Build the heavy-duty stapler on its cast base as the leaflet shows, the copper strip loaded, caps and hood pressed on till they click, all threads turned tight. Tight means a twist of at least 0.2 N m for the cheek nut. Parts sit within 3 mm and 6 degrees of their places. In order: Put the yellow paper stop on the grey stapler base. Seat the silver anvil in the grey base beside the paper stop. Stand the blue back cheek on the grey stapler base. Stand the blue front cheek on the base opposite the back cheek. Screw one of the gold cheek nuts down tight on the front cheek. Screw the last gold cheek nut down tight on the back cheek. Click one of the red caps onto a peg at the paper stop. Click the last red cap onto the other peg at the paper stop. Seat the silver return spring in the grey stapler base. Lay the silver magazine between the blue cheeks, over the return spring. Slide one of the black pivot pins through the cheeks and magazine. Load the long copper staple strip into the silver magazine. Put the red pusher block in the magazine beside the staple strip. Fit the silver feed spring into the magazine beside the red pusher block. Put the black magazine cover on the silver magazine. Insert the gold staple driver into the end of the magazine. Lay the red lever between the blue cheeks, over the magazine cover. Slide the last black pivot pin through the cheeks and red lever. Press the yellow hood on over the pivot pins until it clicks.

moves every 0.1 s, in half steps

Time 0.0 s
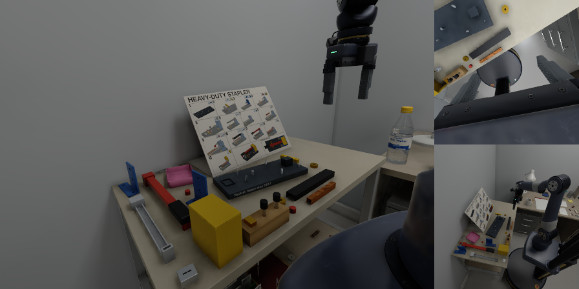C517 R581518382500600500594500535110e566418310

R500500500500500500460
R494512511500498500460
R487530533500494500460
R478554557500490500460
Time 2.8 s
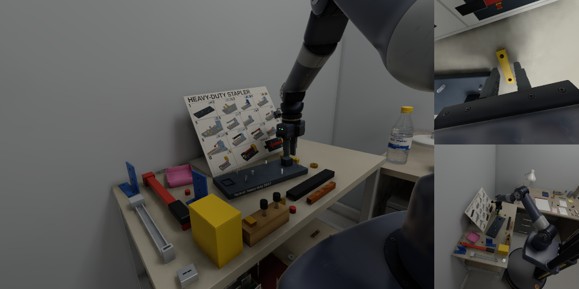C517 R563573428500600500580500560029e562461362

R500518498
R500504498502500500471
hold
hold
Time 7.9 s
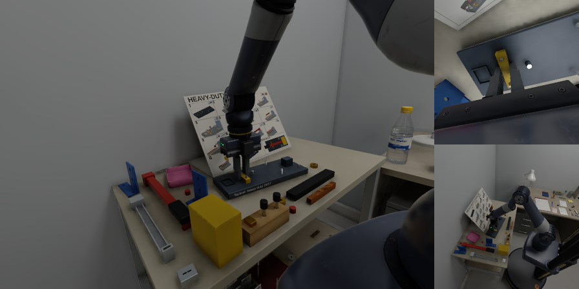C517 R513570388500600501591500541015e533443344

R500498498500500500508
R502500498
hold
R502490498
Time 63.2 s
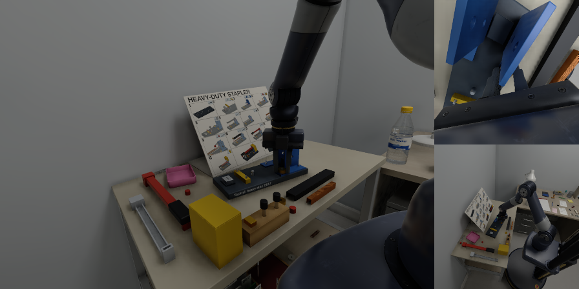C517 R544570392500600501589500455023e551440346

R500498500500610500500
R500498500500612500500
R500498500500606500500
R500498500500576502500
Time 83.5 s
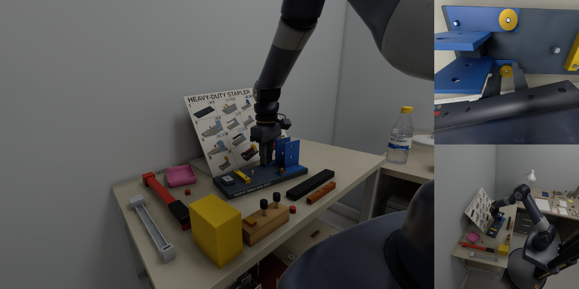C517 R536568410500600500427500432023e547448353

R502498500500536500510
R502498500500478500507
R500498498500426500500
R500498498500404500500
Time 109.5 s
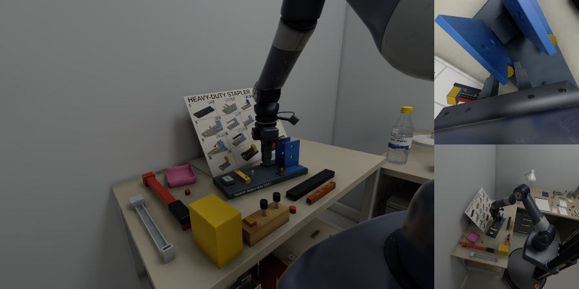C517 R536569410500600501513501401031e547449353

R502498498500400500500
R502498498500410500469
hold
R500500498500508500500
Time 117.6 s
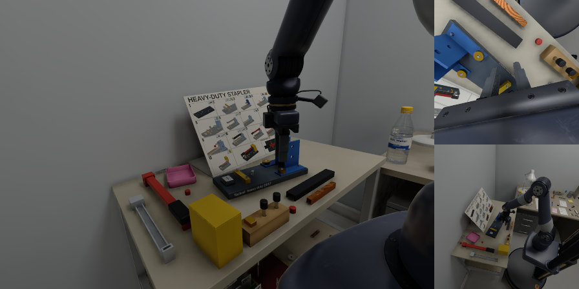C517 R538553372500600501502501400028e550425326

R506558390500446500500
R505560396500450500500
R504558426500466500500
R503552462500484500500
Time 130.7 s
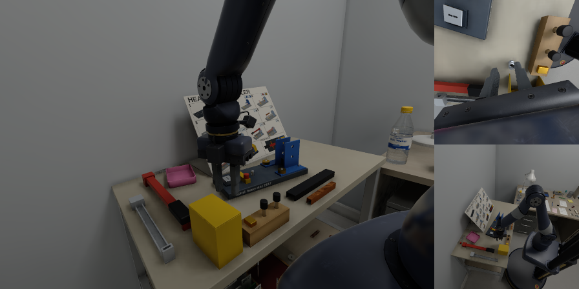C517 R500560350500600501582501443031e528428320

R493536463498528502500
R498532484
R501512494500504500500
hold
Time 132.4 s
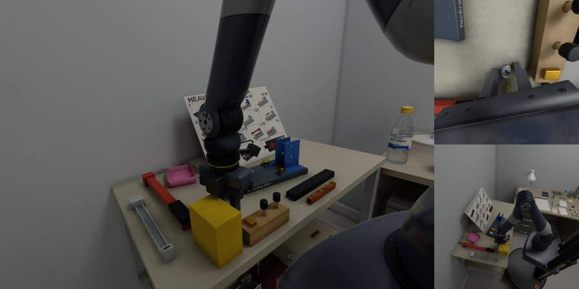C517 R500575347500600500577500436031e518437327

hold
R502498500500500500496
hold
R502498498500500502496
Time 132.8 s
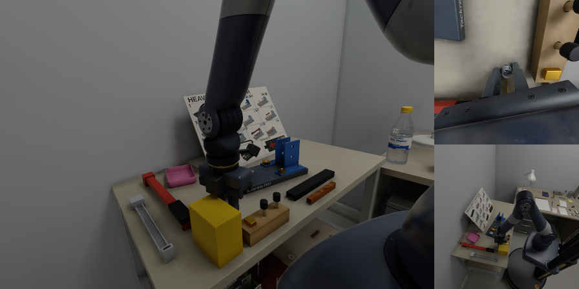C517 R500575347500600500577500436024e518437327

hold
R502500500500500500496
hold
R502500498500500500496
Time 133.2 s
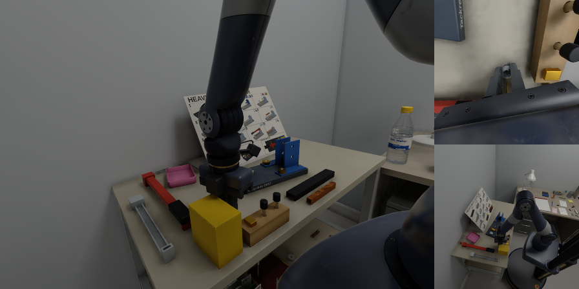C517 R500575347500600500577500436016e519437327

hold
R502494500
R503476505
R508456515500502500500
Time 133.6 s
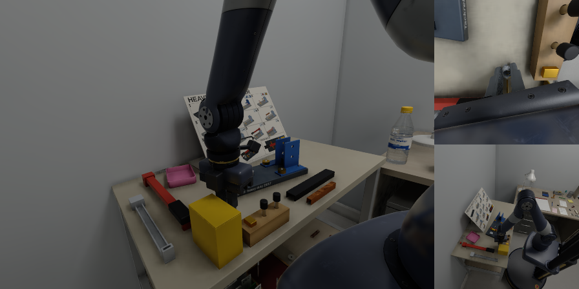C517 R500571348500600500577500436016e520435326

R524450544500506500500
R538452574500510500500
R547460594500512500500
R552468600500512500500
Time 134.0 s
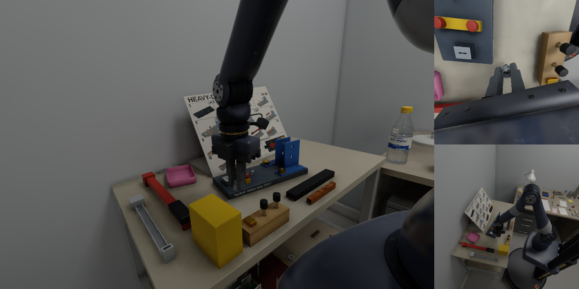C517 R508562365499600500572501430016e530431327

R554474605500512498500
R552480604502512498500
R550490600502512500500
R546500587502510500500
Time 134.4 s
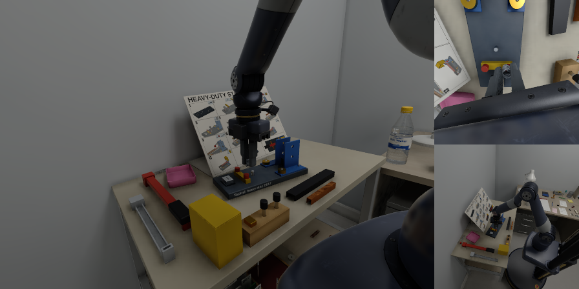C517 R520558387499600500565501424016e538434336

R530518557500506500500
R513532524
R503524505502502498500
hold
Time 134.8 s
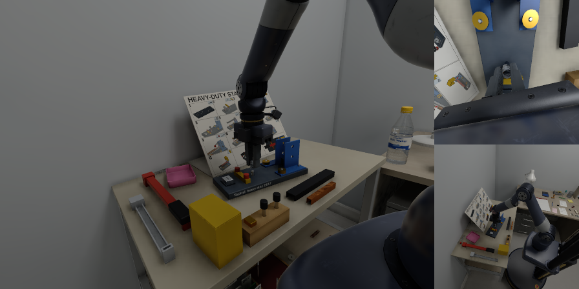C517 R522563393500600500563500423016e540439342

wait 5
R500498498
hold
hold
hold
R502502498
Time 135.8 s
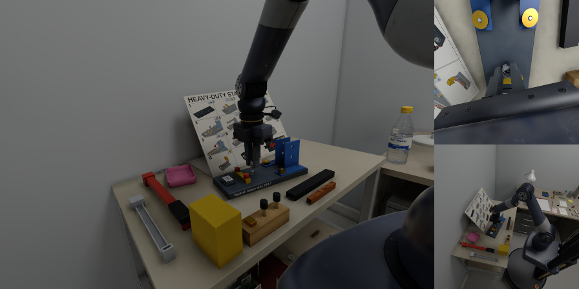C517 R522563392500600501563501423016e539439342

R502506498
R502508498
R500510498
R500510498
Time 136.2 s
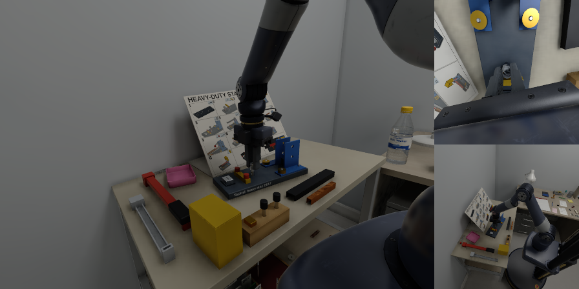C517 R522565392500600501563501423016e539440343

R500510500
R502510500
R502510498
R502510498
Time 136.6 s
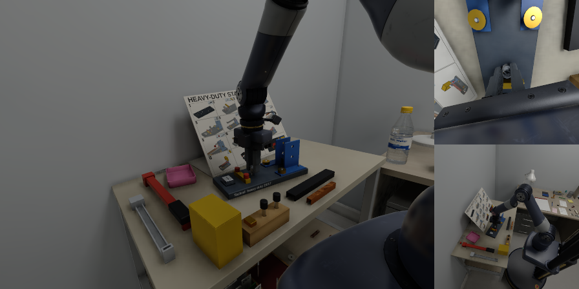C517 R522567392500600501563501423016e539441344

R500510498
R500508500
hold
hold
hold
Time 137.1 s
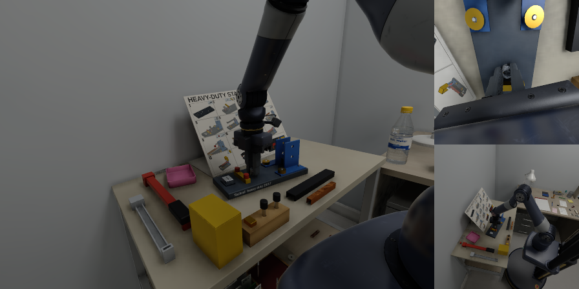C517 R522569392500600501563500423016e538442345

hold
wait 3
R502498498500500500510
R502498498500500502509
hold
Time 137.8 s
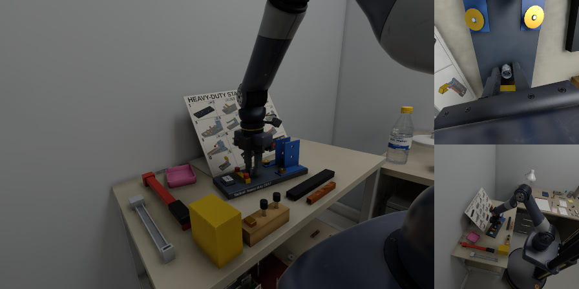C517 R522569392499600500563501423025e539442345

hold
hold
R500480498
R498454498500498500508
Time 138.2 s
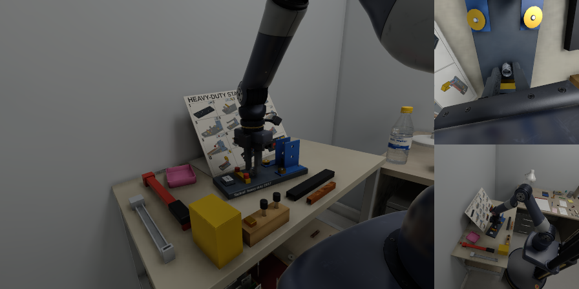C517 R522566392499600501563501423027e539441344

R472446484500482500500
R436454467500462500500
R410472451500446498500
R397488443500438500500
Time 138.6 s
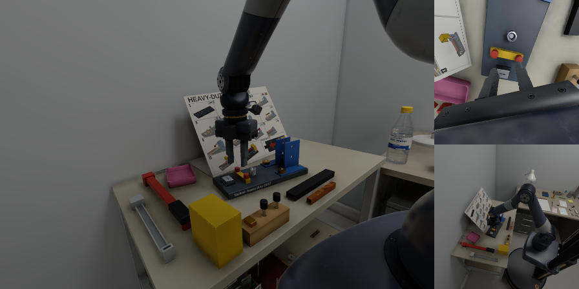C517 R507558384500600501584500446033e534436336

R389498440500434500500
R389500442500434500500
R389502442500434500500
R387502442500434502500
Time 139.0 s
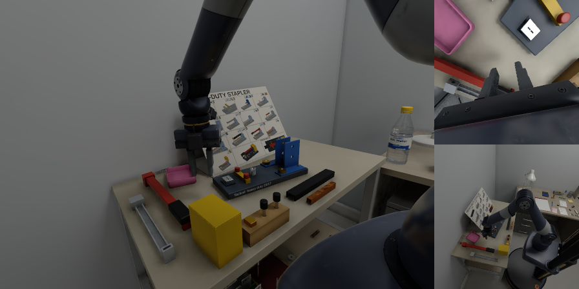C517 R482558372500600501600500494033e521437329

R387500442500434502500
R389500442498434502500
R391500442498434500500
R395504445500438500500
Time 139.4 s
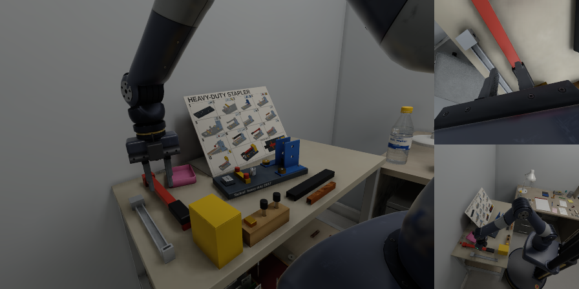C517 R457559359501600501590499543033e508441323

R423518459500454502500
R461534478500474502500
R487530492500490502500
hold
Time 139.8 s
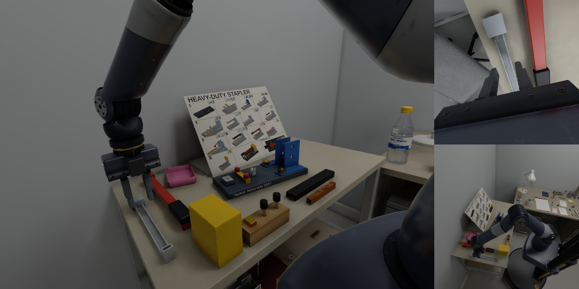C517 R449564354500600500581500558033e500447321

hold
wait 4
R502498500
hold
R504498501
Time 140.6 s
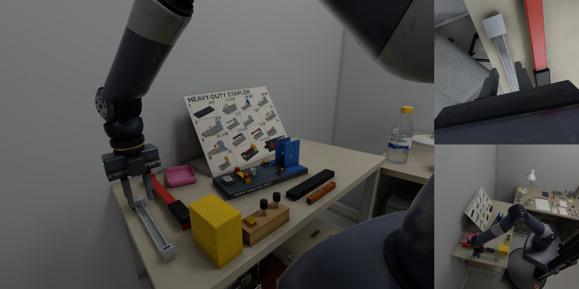C517 R449564355500600500582500558033e500447321

hold
hold
R502516500
R502534500
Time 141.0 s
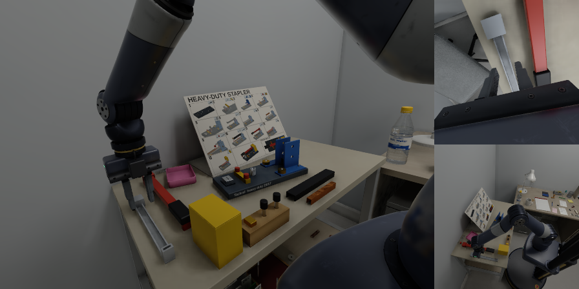C517 R449567355500600500582500558033e500448322

R502540498
R500536498
R502532498
R502526500
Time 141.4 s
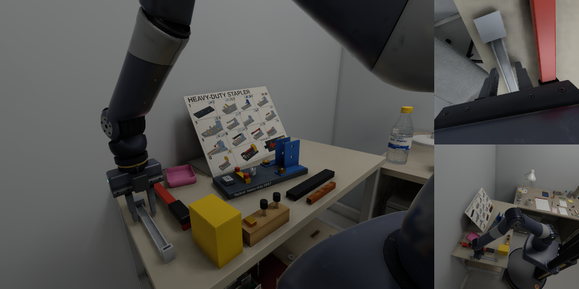C517 R449575355500600500582500558033e497453323

R502516500
R502504500500500500467
hold
hold
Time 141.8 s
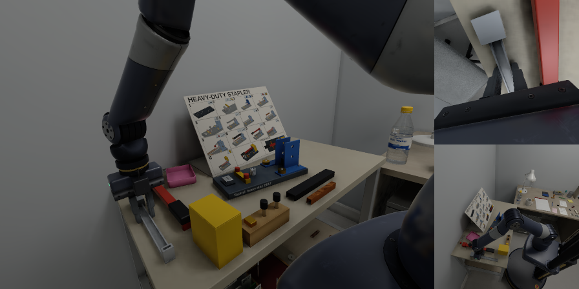C517 R449576355500600500582500558022e496455324

R502498498
R502494498
R502470498
R504442501500502500500
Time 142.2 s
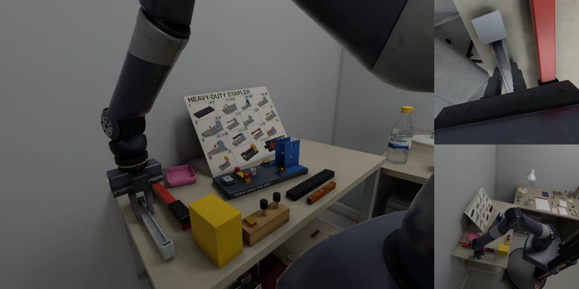C517 R449574355500600500582500558020e497453324

R515418506500508500500
R532406515500516500500
R555410526500530500500
R576424537500542500500
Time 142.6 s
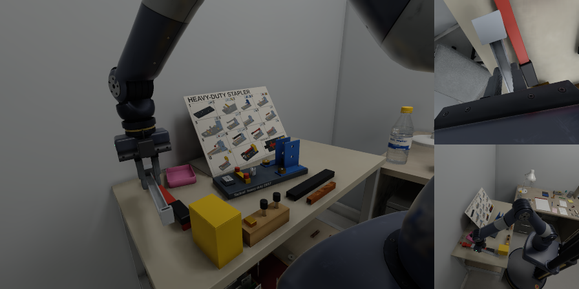C517 R458554359500600500591500542020e507441321

R595444546500552500500
R604460549500560500500
R610470554500564500500
R613474556500564500500
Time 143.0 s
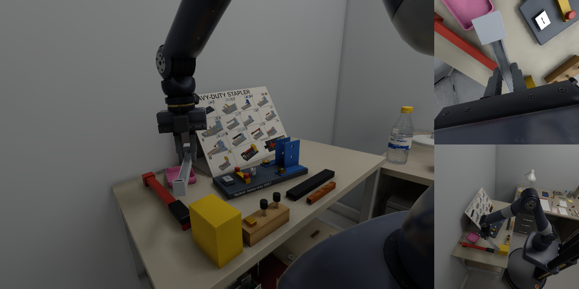C517 R481546371499600500600501498020e522432323

R615478557500564500500
R615482557500566498500
R615486557500566498500
R617486557500566500500
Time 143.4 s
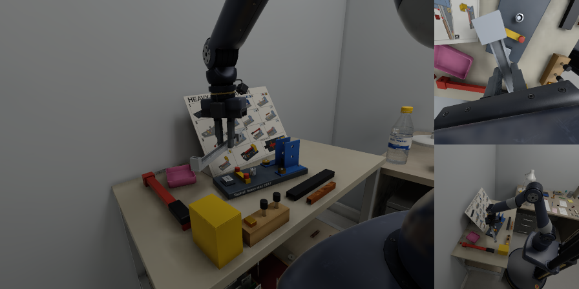C517 R505542383499600500587501450020e535429326

R617488557500566500500
R615492557500566498500
R611496556500562498500
R600502551500556498500
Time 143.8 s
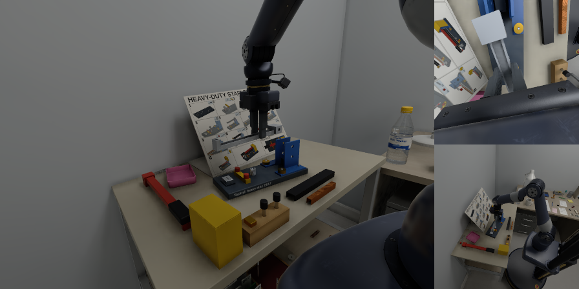C517 R530541395499600500553500415020e546429331

R566520532500538500500
R532534515502518500500
R510524503
R502506500500500498500
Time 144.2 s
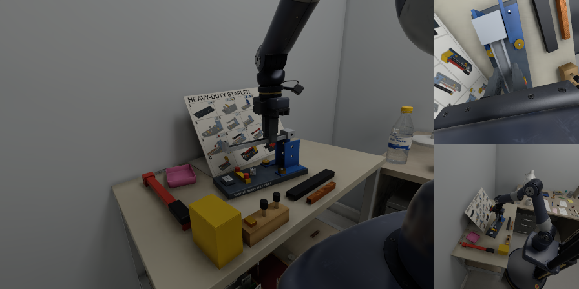C517 R537546399500600501541501409020e549432336

hold
hold
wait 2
R498500498
hold
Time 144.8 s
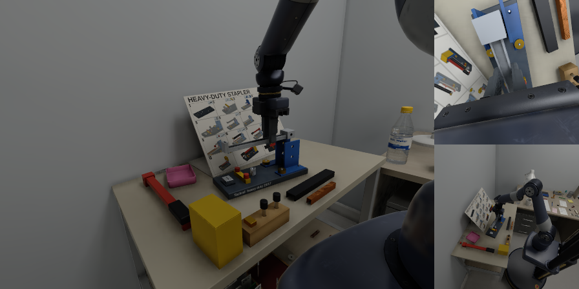C517 R536546399500600501542500409020e549432336

hold
hold
R502500498511500506500
R502504498519500509500
R504504499515500508500
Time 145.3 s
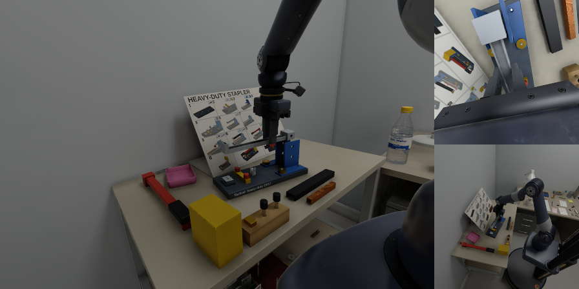C517 R536547399497600508542508409020e550430334

R502506500509502505500
R502504498
R503502494
R503504496496498497500
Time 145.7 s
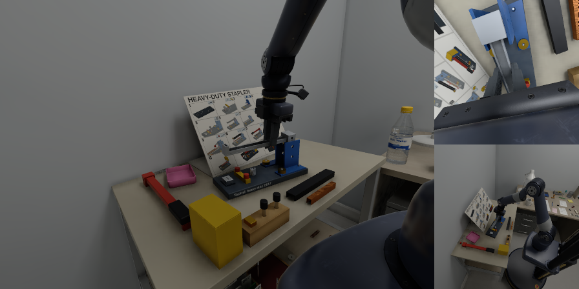C517 R537548399495599512541513410020e550430334

R502508498492500497500
R500514498487502494500
R500518498485500494500
R500526498489500494500
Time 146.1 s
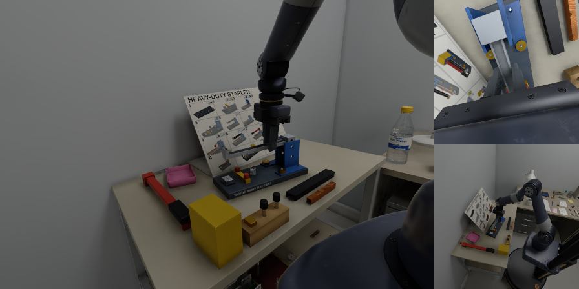C517 R537552399499600503541503409020e549434338

R502530498
R500534498
R500534498
R500532500
